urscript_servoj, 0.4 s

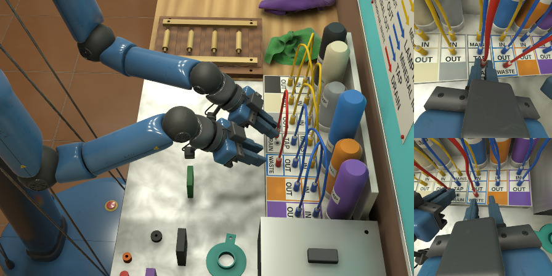R joints -13 0 111 -1 -62 1, 584 -105 130, 75 15 -65, 21 -98 0, 24. L joints -25 10 91 -13 -52 17, 626 6 85, 75 -15 -64, -19 -98 0, 12. Torso joints 742. Base. Camera 528 -812 1111, -5 61 -79, 100 6 -2
servoj([-0.2228, 0.0004, 1.9403, -0.0173, -1.0740, 0.0150]) # right
rq_move(190) # right
servoj([-0.4363, 0.1728, 1.5864, -0.2318, -0.9148, 0.2999]) # left
rq_move(222) # left
set_torso([0.742])
set_base([0.000, 0.000, 0.0000])

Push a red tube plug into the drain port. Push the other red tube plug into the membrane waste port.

servoj([-0.4318, 0.1810, 1.5189, -0.2391, -0.8556, 0.3115]) # left
rq_move(255) # left
